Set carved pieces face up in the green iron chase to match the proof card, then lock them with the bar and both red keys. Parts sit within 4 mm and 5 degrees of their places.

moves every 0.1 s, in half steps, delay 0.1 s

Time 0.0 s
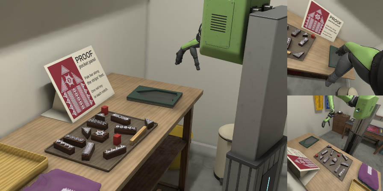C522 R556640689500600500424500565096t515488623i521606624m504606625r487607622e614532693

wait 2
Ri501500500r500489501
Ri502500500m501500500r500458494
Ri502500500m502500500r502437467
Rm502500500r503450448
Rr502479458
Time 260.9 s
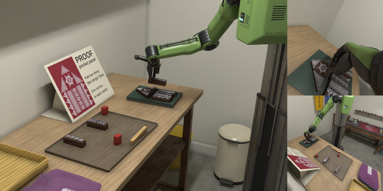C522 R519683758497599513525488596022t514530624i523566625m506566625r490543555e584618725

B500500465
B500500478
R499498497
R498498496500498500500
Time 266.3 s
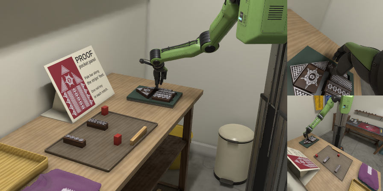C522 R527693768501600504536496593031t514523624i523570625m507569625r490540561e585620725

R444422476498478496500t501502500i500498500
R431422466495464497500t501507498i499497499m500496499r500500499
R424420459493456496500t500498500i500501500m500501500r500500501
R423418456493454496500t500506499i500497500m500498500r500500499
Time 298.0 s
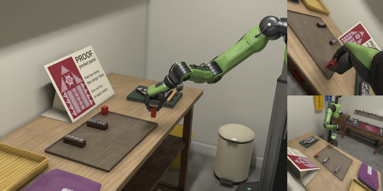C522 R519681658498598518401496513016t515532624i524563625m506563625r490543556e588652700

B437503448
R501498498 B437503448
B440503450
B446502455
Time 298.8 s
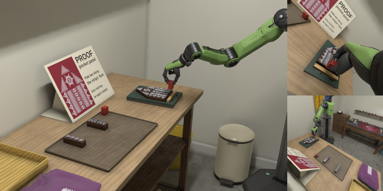C522 R543680738502599517407495537016t515532624i524563625m506563625r490543556e622652763

R497502493
hold
hold
hold
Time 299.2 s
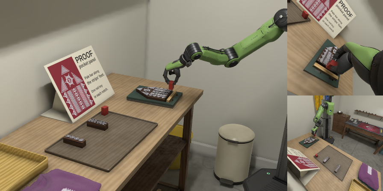C522 R543680738502598517407496537016t514531624i524562625m506563625r490543556e623652765

R510506492498498499500t503524491i498489496
R516516482
R522528476496496500500
R522534476494496498500
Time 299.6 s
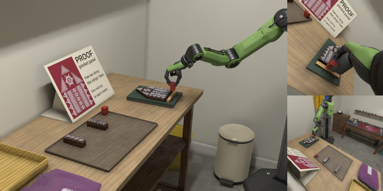C522 R546682736502599516407496536016t514531624i523562625m506562625r490543556e624653764

R515540484
R504538493497500498500
R501536498
R500530500497500501500
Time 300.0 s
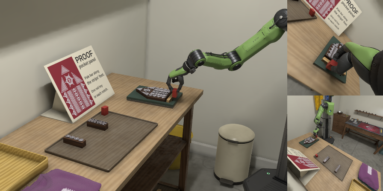C522 R548690733504599513406499535016t514531624i523562625m506563625r490543556e627657764

R496522502
R491512504
R488506504
R486502503
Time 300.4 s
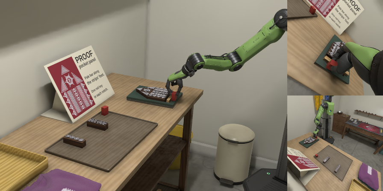C522 R547694734503599512406499535016t514531624i523562625m506563625r490543556e628657764

R488500504
R488498504
R490500505
R491500504
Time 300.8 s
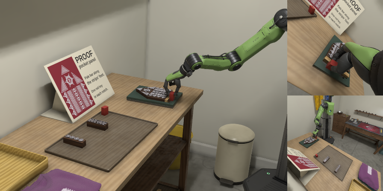C522 R544695735503599512406499535016t514531624i523562625m506562625r490543556e627657763

R493502503t504524491
hold
R499504502
R500506500
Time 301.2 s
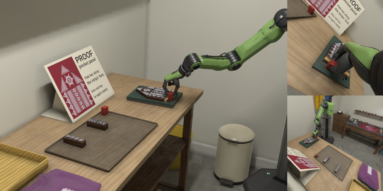C522 R543695735503599512406499535016t515531624i523562625m506562625r490543556e627656762

hold
R499502497
R500502496500500500500
hold
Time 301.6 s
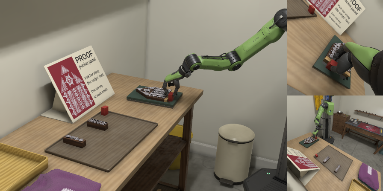C522 R543696735503599512406499535016t515531624i523562625m506562625r490543556e627656762

R499504497500500500500
R500506500
R502510501
R502510504500500500500
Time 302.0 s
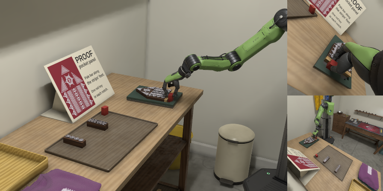C522 R543697735503599511406499535016t515531624i523562625m506562625r490543556e627656762

R502510501
R502508501
hold
hold
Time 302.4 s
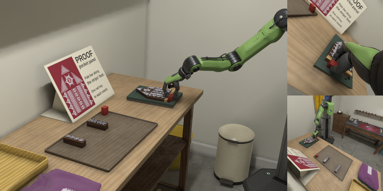C522 R543699735503599511406499534016t515531624i523563625m506562625r490543556e627657762

hold
Rt502518494i499491497m500491496r500500499
R501502503t501514496i499494498m500493497
R502502504t501511497i499495499m500495498
R502502504t501509498i499496499m500496498
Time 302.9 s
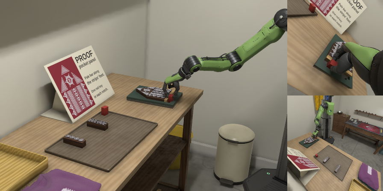C522 R543699735503599511406499535017t515531624i523563625m507562625r490543555e627657762

R501502506t500507498i500497499
R503502507t500505499i500498499m500497499
Rt500502500i500499500m500499500
Rt500499500i500501500m500501500
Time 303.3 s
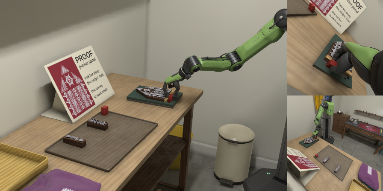C522 R544699736503599512406499535018t515530624i523563625m507563625r490543555e628657763

Rt500499500i500502500m500502500
Rt500498499i500504500m500503499
R499502502500500500500m500503500
Rm500501500
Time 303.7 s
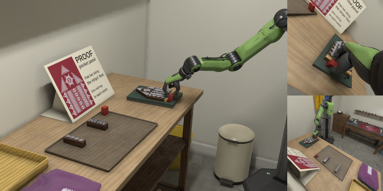C522 R544699736503599512406499535021t515528625i523564625m507565625r490543555e628657763

Rt500499500
R500500500i500503501
R500492500
R500482500503500499500i500503501
R500468500t500499500i500500501r500499503
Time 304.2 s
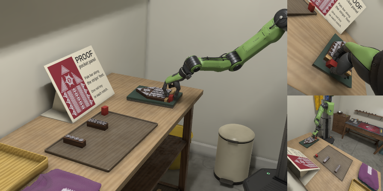C522 R544698736503599512406499535025t515527624i523567625m507566625r490543555e628657763

R499454497503500502500i500499500m499501500r500499505
R498432496502502504500r500499505
R497420498501506506500t500498500i500502499m499503500r500499505
R506440506496518507500r500499505
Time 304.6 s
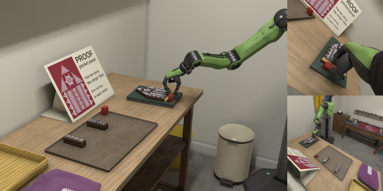C522 R544689736502599514406497535026t515526624i523567626m506567625r490542560e626655764

R514474511490530508500r500499504
R514496511489528507500r500499503
R509502508492518505500
R505502503496508502500
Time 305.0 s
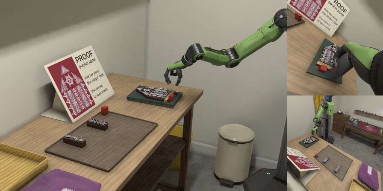C522 R545681737498600508414494550030t515525624i523570625m506569625r490541565e625653766

R502500501
hold
hold
B503500497
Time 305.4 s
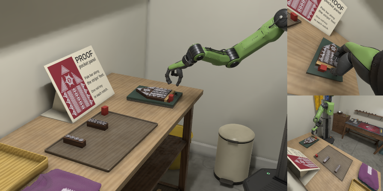C522 R546681738497600507416494553030t515525624i523570625m506569625r490540566e625653766

B513500488
B527499473
R497502498 B542498455
R496504500501502498500 B553497441
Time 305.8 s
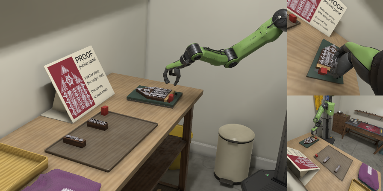C522 R541681738497600507417494556030t515525624i523570625m506569625r490540566e622653764

B560495435
R499502502 B563495432
B562495436
B557495443
